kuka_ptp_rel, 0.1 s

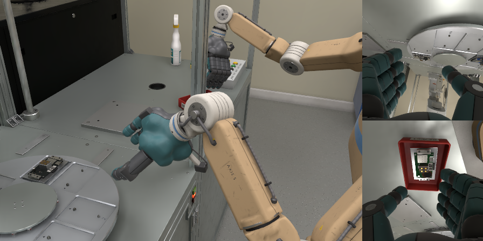R joints 51 44 66 53 -107 -145, 665 -414 131, 19 23 -95, -85 53 -5, 68, tips 0 -47 181, 43 46 183, 14 46 183, -14 46 183, -43 46 183. L joints 29 40 118 40 -87 -59, 638 289 193, 73 -16 -66, 4 98 -20, 83, tips 0 57 181, 43 -52 183, 14 -52 183, -14 -52 183, -43 -52 183. Torso joints 438. Camera 295 903 665, 30 -83 -47, -94 -34 1

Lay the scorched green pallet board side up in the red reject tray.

R: PTP_REL {A1 -1.69, A2 1.70, A3 3.93, A4 1.97, A5 1.93, A6 1.31}
R: GRIP(73.5)
L: PTP_REL {A1 0.03, A2 -0.05, A3 -0.08, A4 -0.03, A5 0.00, A6 -0.06}
L: GRIP(82.5)
